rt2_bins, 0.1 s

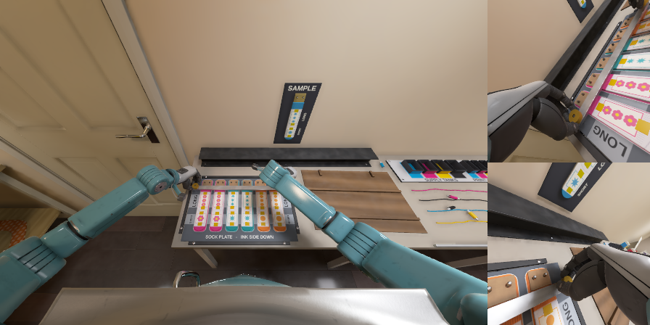R 487 -170 35, 4 -4 -100, 60 -79 5, 11, tips 20 35 123, 23 57 124, 7 65 125. L 484 214 34, 5 -2 -100, -92 39 -5, 12, tips 12 -31 124, 25 -63 126, 6 -53 124. Base. Head 0 50. Camera 112 2 628, 64 0 -77, 0 -100 0

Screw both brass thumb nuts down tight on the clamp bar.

0 128 128 128 128 129 123 255 127 129 129 128 126 128 128 126 128 128 128 128 127 128 124 255 128 129 128 128 127 128 128 127 128 128 128 128 128 128
